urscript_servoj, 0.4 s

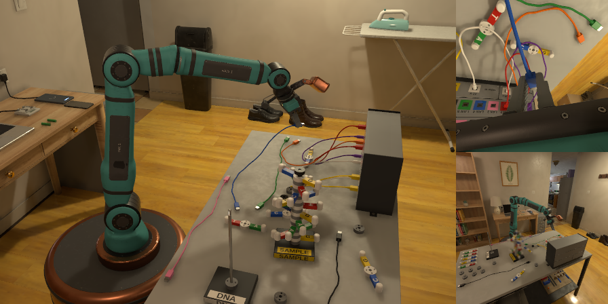R joints -30 3 101 2 52 -3, 676 363 182, 34 23 -91, -54 84 1, 15. Base. Camera 916 -1152 897, -29 82 -49, 95 32 -2
servoj([-0.5247, 0.0517, 1.7543, 0.0350, 0.9059, -0.0590])
rq_move(221)
set_base([0.000, 0.000, 0.0000])

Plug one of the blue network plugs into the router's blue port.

servoj([-0.4941, 0.2076, 1.5430, -0.1880, 1.0327, 0.4926])
rq_move(255)
set_base([0.000, 0.000, -0.0001])
